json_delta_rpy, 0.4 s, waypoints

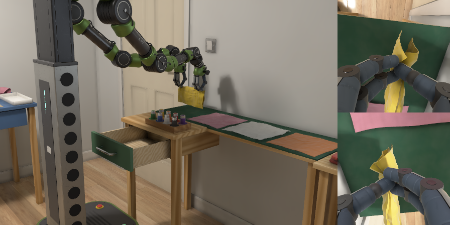R 761 -82 934, -1 0 -100, -100 2 1, 0, tips 0 -7 140, 12 -4 143, -12 1 143. L 761 101 934, 0 0 -100, 100 3 0, 0, tips 0 9 141, 12 -2 142, -12 3 145. Base. Camera -805 -1674 1337, 62 75 -24, 77 -64 0

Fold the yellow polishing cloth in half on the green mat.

{"right": {"position": {"x": -0.7, "y": -0.8, "z": -2.1}, "thumb": {"thumb_x": 0.0, "thumb_y": 17.9, "thumb_z": -10.1}, "index": {"index_x": 0.0, "index_y": -14.8, "index_z": -9.2}, "middle": {"middle_x": 0.0, "middle_y": -14.2, "middle_z": -8.2}}, "left": {"position": {"x": -0.9, "y": 0.4, "z": -2.1}, "thumb": {"thumb_x": 0.0, "thumb_y": -20.1, "thumb_z": -11.1}, "index": {"index_x": 0.0, "index_y": 11.7, "index_z": -6.2}, "middle": {"middle_x": 0.0, "middle_y": 19.8, "middle_z": -12.3}}}
